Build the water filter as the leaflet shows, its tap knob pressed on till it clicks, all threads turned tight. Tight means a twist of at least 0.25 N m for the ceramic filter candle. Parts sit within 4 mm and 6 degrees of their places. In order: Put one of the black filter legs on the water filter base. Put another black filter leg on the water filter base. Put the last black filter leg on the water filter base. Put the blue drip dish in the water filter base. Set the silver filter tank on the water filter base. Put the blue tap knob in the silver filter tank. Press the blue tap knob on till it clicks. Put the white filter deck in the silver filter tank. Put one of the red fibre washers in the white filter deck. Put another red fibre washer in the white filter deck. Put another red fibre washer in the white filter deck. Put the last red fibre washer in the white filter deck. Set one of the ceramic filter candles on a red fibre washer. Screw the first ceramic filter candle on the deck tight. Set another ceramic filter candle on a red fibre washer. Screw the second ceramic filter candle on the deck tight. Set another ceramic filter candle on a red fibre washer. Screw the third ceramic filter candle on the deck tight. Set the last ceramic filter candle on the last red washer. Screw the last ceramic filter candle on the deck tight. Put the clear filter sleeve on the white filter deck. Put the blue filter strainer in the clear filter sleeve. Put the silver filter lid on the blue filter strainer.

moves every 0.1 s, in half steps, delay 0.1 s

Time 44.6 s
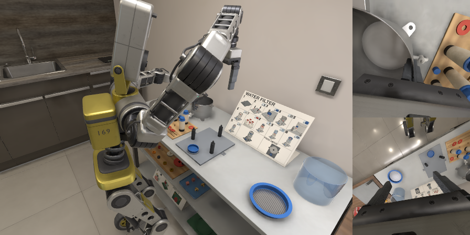C532 R544569422500600500460500592110e515537360 L539680567500600500420500439003e474607542

L500486500
L500464500
L503432499
L504404497
L502398483
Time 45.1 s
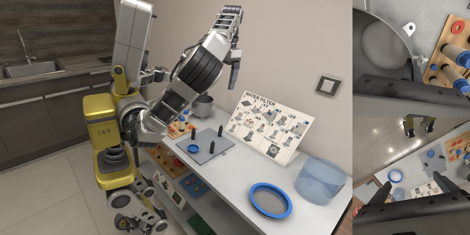C532 R544569422500600500460500592110e515537360 L539673567498600499420498439003e473604543

L502406460
L503424437
L503442420e484464507
L503460408e486472504
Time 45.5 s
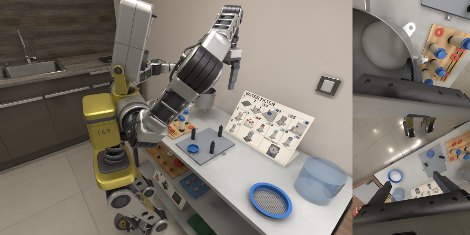C532 R544569422500600500460500592110e515537360 L539655561499600499421499439003e469594546

L503474403e496480500
L502484401
L503488399
L503488399
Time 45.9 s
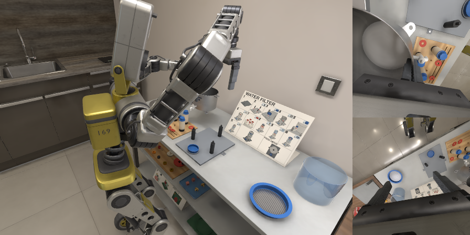C532 R544569422500600500460500592110e515537360 L539648541499600500421499439003e468589546

L503488399502500497500
L503488399
L503488399
L502488401
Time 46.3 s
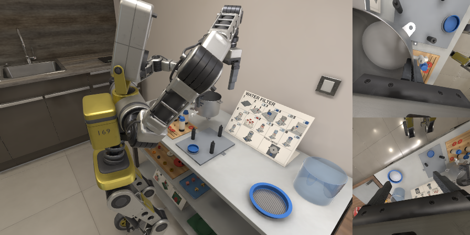C532 R544569422500600500460500592110e515537360 L540646515499600500421499439003e473588542

L502490401e539486467
L502490401e538484464
L502492401e542488457
L503506408e539496458
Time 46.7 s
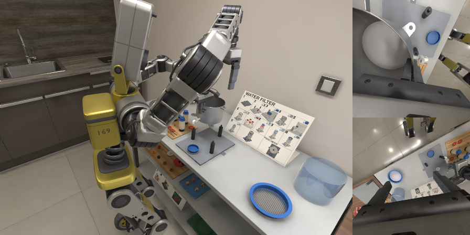C532 R544569422500600500460500592110e515537360 L540645496499600500421499439003e482585535

L501524423e535506462
L501534448e527516472
L501530478e514516487
L502518497e504508497
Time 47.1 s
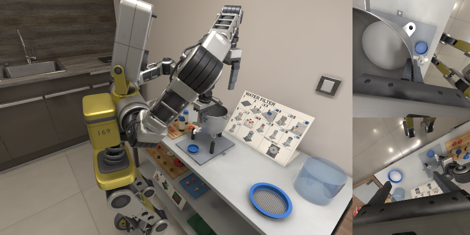C532 R544569422500600500460500592110e515537360 L541650476499600500421499439003e490587527

L501506503e500500500
Le500498500
L500494500502500497500
hold
